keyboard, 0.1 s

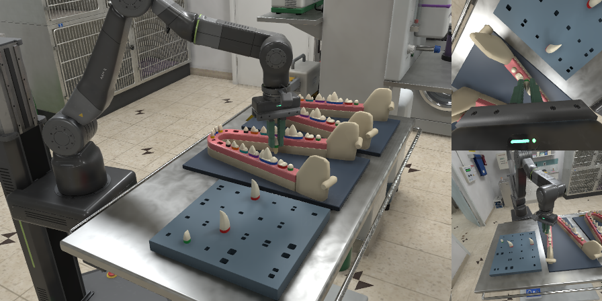R 106 487 1000, 0 100 0, -97 0 -25, 13. Base. Camera 1494, -2 45 89, 100 5 0

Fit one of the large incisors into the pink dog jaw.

> a11 r1 w24 q7 x13
